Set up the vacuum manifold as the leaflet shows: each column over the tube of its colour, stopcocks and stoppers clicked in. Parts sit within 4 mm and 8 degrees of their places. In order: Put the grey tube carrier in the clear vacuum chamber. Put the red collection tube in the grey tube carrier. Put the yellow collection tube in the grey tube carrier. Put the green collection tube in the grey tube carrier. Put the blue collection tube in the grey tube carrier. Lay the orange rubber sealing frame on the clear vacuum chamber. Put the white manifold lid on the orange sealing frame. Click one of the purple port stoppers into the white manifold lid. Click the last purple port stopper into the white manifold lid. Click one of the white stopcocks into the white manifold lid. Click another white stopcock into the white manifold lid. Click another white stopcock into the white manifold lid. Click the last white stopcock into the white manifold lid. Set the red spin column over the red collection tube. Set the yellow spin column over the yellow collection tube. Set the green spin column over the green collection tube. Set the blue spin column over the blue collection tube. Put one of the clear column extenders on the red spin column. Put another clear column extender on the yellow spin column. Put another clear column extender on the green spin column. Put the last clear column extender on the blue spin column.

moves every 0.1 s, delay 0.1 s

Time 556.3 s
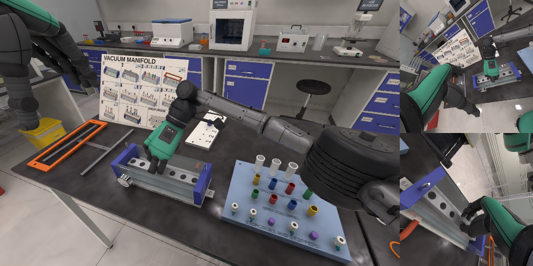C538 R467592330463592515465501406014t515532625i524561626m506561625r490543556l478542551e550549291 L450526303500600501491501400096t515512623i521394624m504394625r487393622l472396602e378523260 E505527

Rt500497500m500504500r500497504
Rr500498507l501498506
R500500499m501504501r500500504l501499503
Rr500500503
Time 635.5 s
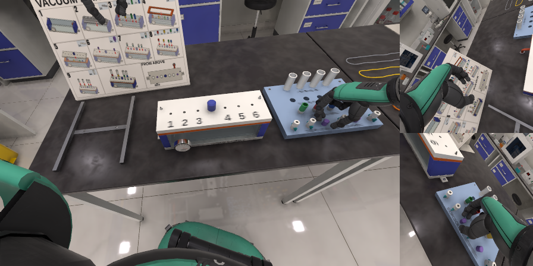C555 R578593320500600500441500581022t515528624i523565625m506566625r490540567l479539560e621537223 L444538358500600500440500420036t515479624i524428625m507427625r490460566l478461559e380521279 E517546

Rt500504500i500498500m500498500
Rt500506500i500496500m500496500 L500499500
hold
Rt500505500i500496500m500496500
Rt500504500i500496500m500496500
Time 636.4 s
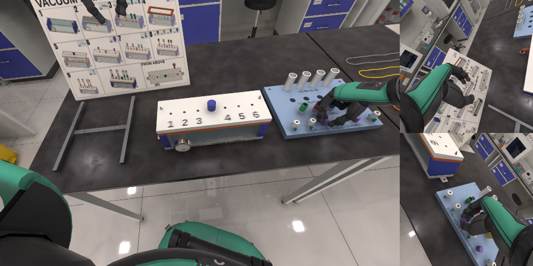C555 R578593320500600500441500581008t515536625i524560626m506558625r490540567l479539560e621537223 L444538358500600500440500420036t515479624i524428625m507427625r490460566l478461559e380521279 E517546

Rt500510498i499495499m500498499r500500499l500501499
Rt501515496i499493498m500496497r500500497l501500497
Rt501512497l501500497
R500499500t501512496i499493498m500495497r500500497l501500497
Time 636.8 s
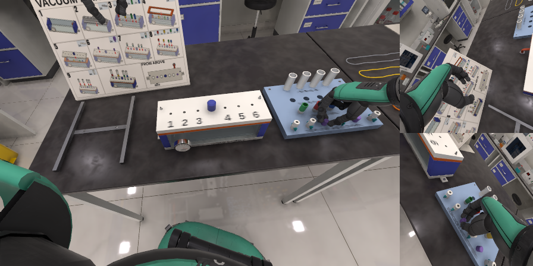C555 R578593320500600500441500581006t515537624i524559626m506557625r490540566l479539559e621537223 L444538358500600500440500420036t515479624i524428625m507427625r490460566l478461559e380521279 E517546

R500493500t502514495i498492497m499494497r500500497l501500497
R499484500r500500497
R494473500t502515495i498491497m499493497r500500497l500500498
R486467500r500500497l500500498
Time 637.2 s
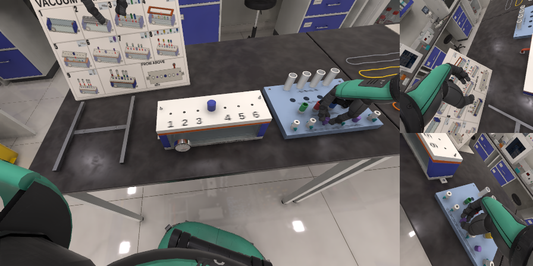C555 R578590320500600500441500581005t515539624i524559626m506557625r490540561l479539555e621536223 L444538358500600500440500420036t515479624i524428625m507427625r490460566l478461559e380521279 E517546

R473464500
R461465500i498489496r500501498l500501498
R452469500e495489522
R448475500e493488526
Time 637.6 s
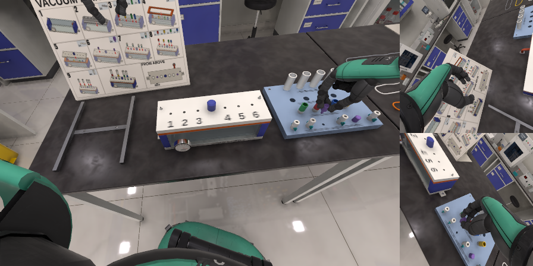C555 R568577320500600500441500581003t515539624i524560626m505554624r490540558l479539553e620533226 L444538358500600500440500420036t515479624i524428625m507427625r490460566l478461559e380521279 E517546

R446479500m500497498r499501499l500501499
R445482500500500501500
R444485500
R444487499r500501499l500501500
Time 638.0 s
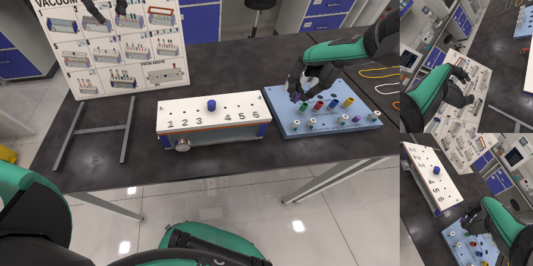C555 R547568320500600500441500581003t515539624i525560626m505554624r490541557l478541551e617529238 L444538358500600500440500420036t515479624i524428625m507427625r490460566l478461559e380521279 E517546

R443489499e479488536
R443491500
R443493500501500501500
R443495499t501513495m501497499r500501499
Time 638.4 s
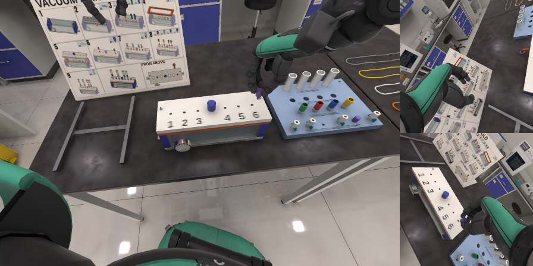C555 R524563319499600499441500581003t515539624i525560626m505555624r490542556l478542551e608525253 L444538358500600500440500420036t515479624i524428625m507427625r490460566l478461559e380521279 E517546

R443497499t502514495i497489496e466491534
R443500500t502513495e462491533
R443505500t502514495e459493531
R446510499t501516494i497487495m500496498
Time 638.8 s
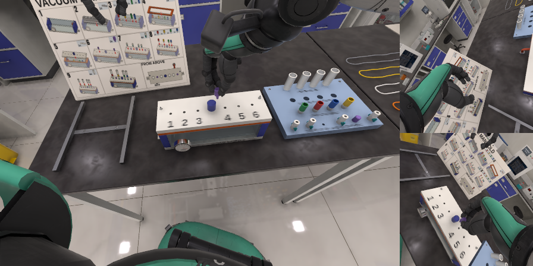C555 R500562319499600500441500581003t515539624i524560626m506555624r490543556l478542551e594522267 L444538358500600500440500420036t515479624i524428625m507427625r490460566l478461559e380521279 E517546

R459516499t501518493i497486495m500495498
R474520499t502519492i497485494
R489515500501501501500
R497506500
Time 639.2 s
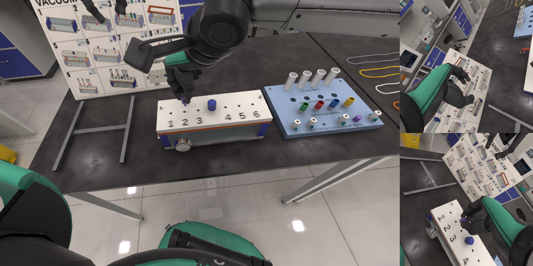C556 R483568319499600499441500581003t516540624i524560626m506554624r490543556l478542551e581522276 L444537358500600500440500420036t515479624i524428625m507427625r490460566l478461559e380521279 E517546

hold
hold
R502502498503500501500
R504505497505500503500
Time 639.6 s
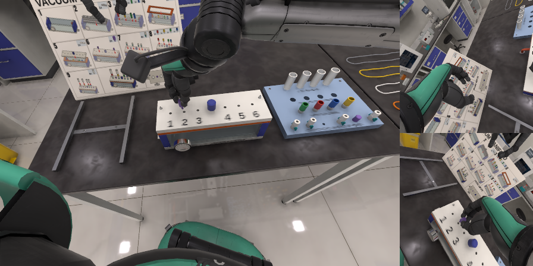C556 R482569319498600500442499581003t516540624i524560626m506554624r490543556l478542551e580523276 L444537358500600500440500420036t515479624i524428625m507427625r490460566l478461559e380521279 E517546

R504506497
R502506499
R500507500
R499508500
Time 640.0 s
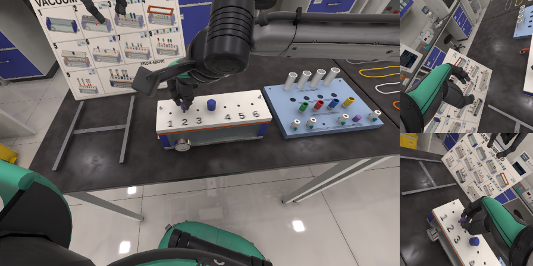C556 R483572318495600504442494581003t516540624i524560626m506554624r490543556l478542551e582525275 L444537358500600500440500420036t515479624i524428625m507427625r490460566l478461559e380521279 E517546

R500505500
hold
hold
hold
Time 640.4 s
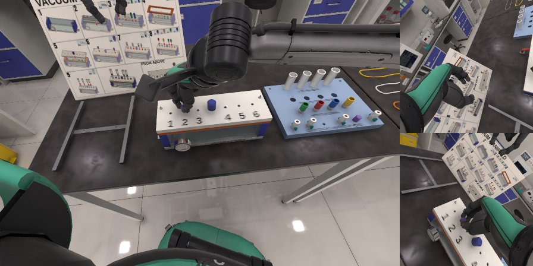C556 R483574318495600504442494581003t516540624i524560626m506554624r490543556l478542551e583526275 L444538358500600500440500420036t515479624i524428625m507427625r490460566l478461559e380521279 E517546

R500506500
R500511500
R500514499t501518493
R500517499
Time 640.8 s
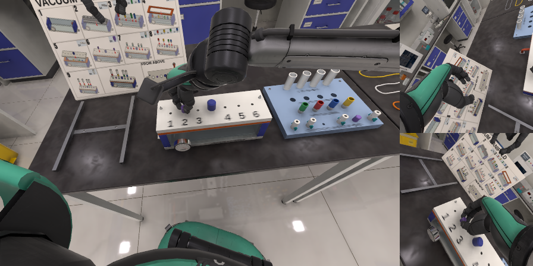C555 R483575319495600505442493581002t516539624i524560625m506554624r490543556l478542551e583527275 L444537358500600500440500420036t515479624i524428625m507427625r490460566l478461559e380521279 E517546

R500517499t502520492i498488496m499494497
hold
hold
R500513500
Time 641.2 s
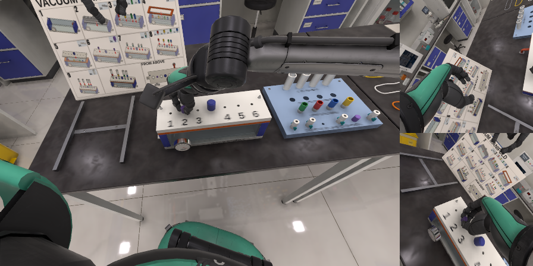C555 R483576319494600505442492581000t515541623i525560626m505552622r490543556l478542551e583528276 L444538358500600500439500420036t515479624i524428625m507427625r490460566l478461559e380521279 E517546

hold
R500511501
R500504501e499496500
R500498501
R500498501
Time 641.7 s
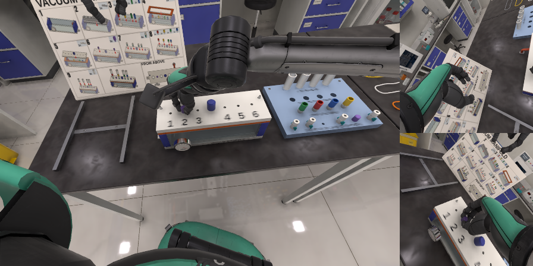C555 R483576318494600505442493581000t515541623i525560626m505552623r490543556l478542551e583528275 L444537358500600500440500420036t515479624i524428625m507427625r490460566l478461559e380521279 E517546

hold
R500499500
hold
Rt502514495i498490497m500497498
R500500500t501505498i499497499m500499499
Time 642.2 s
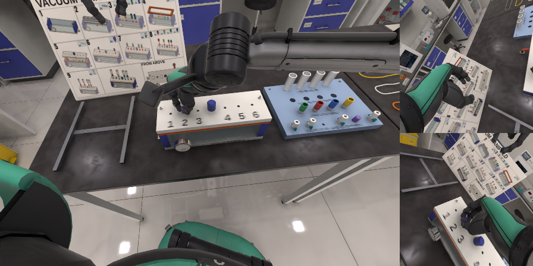C555 R483576318495600504442494581001t515541623i525561626m505552623r490543556l478542551e583527275 L444538358500600500440500420036t515479624i524428625m507427625r490460566l478461559e380521279 E517546

R500501500t500499500i500501500m500501500
Rt500499500i500501500m500501500
Rt500498500i500502500m500502500
Rt500498500i500502500m500503500
Rt500493500i499505500m500507501r500499501l500499501
Rt500491500i499506499m501511502r500499502l500500503
Ri499503499m501512502r500498506l500499504
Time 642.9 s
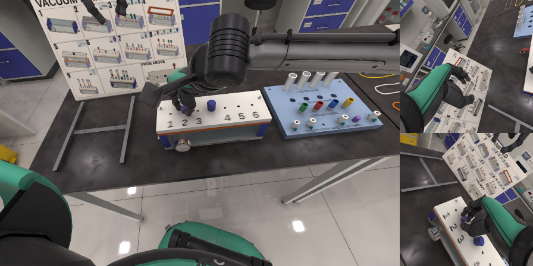C555 R483576318495600504442494581013t515535624i525566626m505558623r490542556l478541552e583527275 L444538358500600500440500420036t515479624i524428625m507427625r490460566l478461559e380521279 E517546

Rt500494501i499499500m501505502r500499504l501497504
R501492500i500497500m500501501r500498504l501498504
R502479499t500497501r500498503l501499504
R511472499t500499500i500499500r500499503
